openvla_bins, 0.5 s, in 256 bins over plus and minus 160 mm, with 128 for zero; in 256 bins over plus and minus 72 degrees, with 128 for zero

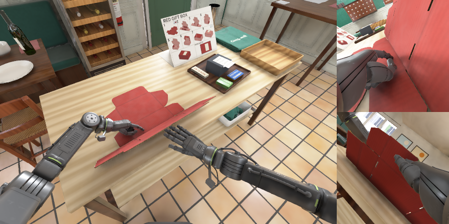R 36 138 596, -54 21 82, -64 -74 -23, 24, tips 46 87 62, 23 120 82, 4 126 89, -15 121 82, -34 105 70. L -170 114 747, 38 70 60, -77 60 -21, 0, tips 27 -66 79, 25 -95 101, 4 -34 54, -9 -32 50, -18 -32 46. Base. Head 0 50. Camera 1418, 0 -64 -77

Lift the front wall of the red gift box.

112 103 131 129 126 128 80 128 128 128 128 128 128 128 130 125 128 128 128 128 128 128 128 128 128 128 128 128 0 128 128 128 128 130 129 128 128 128 128 128 128 128 128 128 128 128 128 128 128
